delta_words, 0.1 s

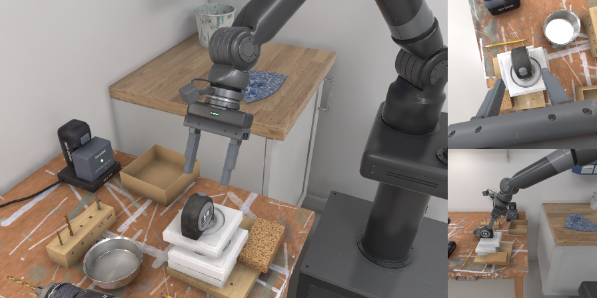R -30 447 567, -22 86 -45, -90 0 43, 63. Camera 647, 0 57 82, 100 0 0

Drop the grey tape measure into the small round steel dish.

R left 1 down 4 near 1 tipaway 0
